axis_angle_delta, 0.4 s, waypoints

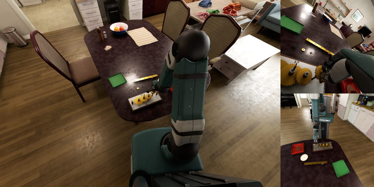R 507 18 126, 3 5 -100, 100 -7 3, 4, tips 14 36 124, 24 59 126, 6 51 124. Base. Camera 10 168 863, 54 -4 -84, -8 -100 0

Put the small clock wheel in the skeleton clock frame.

position: 0.0 0.0 -0.4; rotation: -0.98 0.21 0.01 0.1; gripper: 0.0; thumb: 0.2 1.3 -0.4; index: -0.3 -1.2 -0.4; middle: 0.0 -0.3 -0.1
base: 0.0 0.0 0.0
